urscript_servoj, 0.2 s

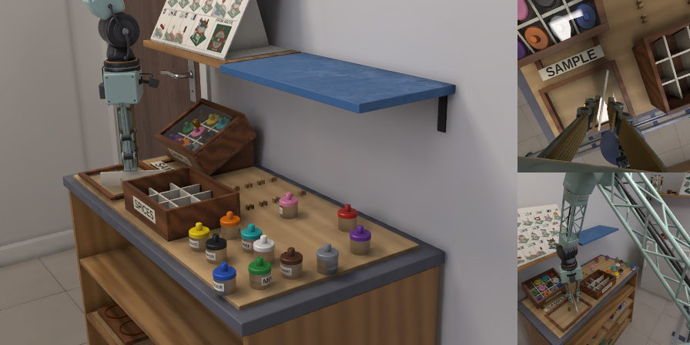R joints 5 40 115 0 25 25, 715 -59 904, 0 0 -100, -49 -87 0, 20. Torso joints 152. Base. Camera 58 -1771 1480, 49 81 -33, 85 -53 -4
servoj([0.0859, 0.6950, 2.0122, 0.0003, 0.4387, 0.4277])
rq_move(226)
set_torso([0.152])
set_base([0.000, 0.000, 0.0000])

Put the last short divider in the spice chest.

servoj([0.0859, 0.7072, 2.0122, 0.0002, 0.4274, 0.4284])
set_base([0.000, 0.000, 0.0001])
